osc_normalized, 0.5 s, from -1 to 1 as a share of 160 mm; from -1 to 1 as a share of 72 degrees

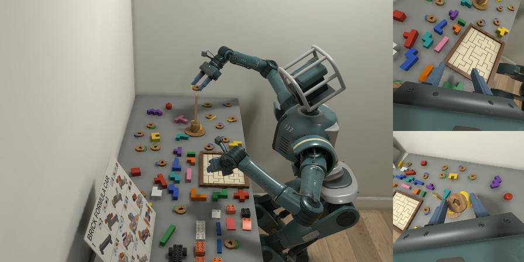R 504 -313 216, 64 38 -67, 51 -86 0, 53. L 418 234 115, 24 -66 -71, -94 -34 0, 62. Base. Camera 525 1710 1135, -1 -87 -50, -100 -1 3

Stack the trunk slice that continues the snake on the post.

[-0.206, 0.243, 0.114, -0.003, -0.006, 0.031, 0.22, 0.000, 0.000, 0.000, 0.000, 0.000, 0.000, -0.12, 0.000, 0.000, 0.000]
